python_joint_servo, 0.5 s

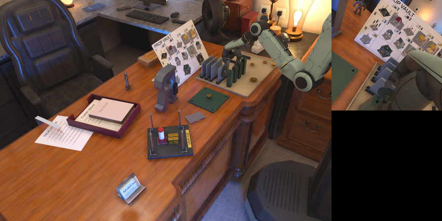R joints 34 4 116 11 -84 -16, 520 -229 167, 1 0 -100, 96 -28 1, 23, tips 20 27 149, 20 86 150, 8 53 89, -13 49 80. Torso joints 727. Base. Camera 272 1117 983, 35 -68 -65, -91 -40 -8
arm.servo_j([0.598, 0.070, 2.022, 0.195, -1.469, -0.271])
arm.gripper.move(0.023)
arm.move_thumb(0.020, 0.027, 0.149)
arm.move_index(0.020, 0.086, 0.150)
arm.move_middle(0.008, 0.053, 0.089)
arm.move_ring(-0.013, 0.049, 0.080)
torso.move(0.727)
base.move(0.000, 0.000, 0.000)

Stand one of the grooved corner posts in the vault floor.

arm.servo_j([0.609, 0.064, 1.998, 0.191, -1.440, -0.281])
arm.gripper.move(0.022)
arm.move_thumb(0.020, 0.027, 0.148)
arm.move_index(0.020, 0.085, 0.149)
arm.move_middle(0.007, 0.052, 0.090)
